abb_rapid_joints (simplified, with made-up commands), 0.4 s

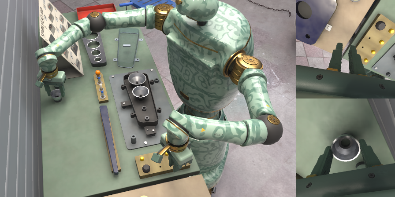R joints 103 36 -97 55 -117 102 -58, 649 -337 43, 1 0 -100, 71 -70 0, 53. L joints 111 55 -84 89 143 -130 -105, 541 339 173, 0 0 -100, -14 -99 0, 15. Torso joints 238. Base. Camera 967 732 1083, -43 -54 -72, -78 62 0
T_ROB_R: MoveAbsJ [103.0,36.0,-97.3,54.8,-117.2,101.7,-58.4], v10, fine, tool0;
T_ROB_R: g_MoveTo 53.4;
T_ROB_L: MoveAbsJ [111.3,54.6,-83.7,89.4,142.8,-130.5,-105.0], v10, fine, tool0;
T_ROB_L: g_MoveTo 14.5;
Set_torso [238.2];
Set_base [0.0,0.0,0.0];

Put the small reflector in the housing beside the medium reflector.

T_ROB_R: MoveAbsJ [107.5,35.9,-98.5,54.9,-117.2,106.1,-60.5], v100, fine, tool0;
T_ROB_R: g_MoveTo 51.5;
Set_base [-0.1,0.0,0.0];
